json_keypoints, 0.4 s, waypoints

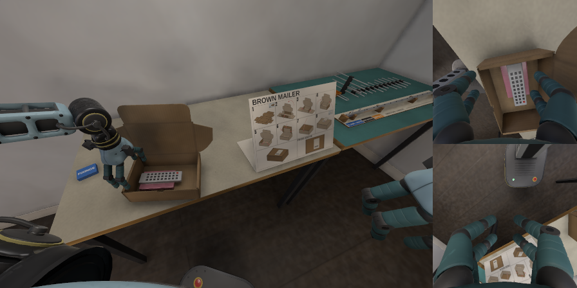R 273 -225 290, 0 0 -100, 0 100 0, 27, tips 19 -22 131, 19 22 131, -19 22 131, -19 -22 131. L 338 370 122, 1 -1 -100, 99 10 1, 93, tips 19 55 131, 19 -55 131, -19 -54 131, -19 54 131. Base. Camera 129 22 552, 67 18 -72, 25 -97 0
{"right": {"points": [272.4, -225.3, 410.4, 272.4, -248.5, 290.3, 272.6, -201.3, 290.5], "thumb": [18.6, -21.5, 131.0], "index": [18.6, 21.9, 131.2], "middle": [-18.6, 22.0, 131.1], "ring": [-18.6, -21.8, 131.2]}, "left": {"points": [337.2, 371.5, 242.3, 394.7, 376.0, 122.8, 282.1, 364.6, 121.8], "thumb": [18.6, 54.8, 130.9], "index": [18.6, -54.5, 131.2], "middle": [-18.6, -54.0, 130.9], "ring": [-18.6, 53.7, 131.2]}, "base": [0.0, 0.0, 0.000]}

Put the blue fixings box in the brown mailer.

{"right": {"points": [273.2, -225.8, 410.1, 273.2, -249.4, 290.0, 273.4, -201.5, 290.2], "index": [18.6, 22.7, 131.5], "middle": [-18.6, 21.7, 131.2], "ring": [-18.6, -22.2, 131.3]}, "left": {"points": [323.3, 539.1, 232.3, 376.7, 518.1, 112.6, 270.8, 559.6, 112.1], "thumb": [18.6, 55.1, 130.7], "index": [18.6, -55.1, 130.8], "middle": [-18.6, -54.9, 130.8], "ring": [-18.6, 54.6, 131.0]}, "base": [0.0, -0.1, 0.000]}
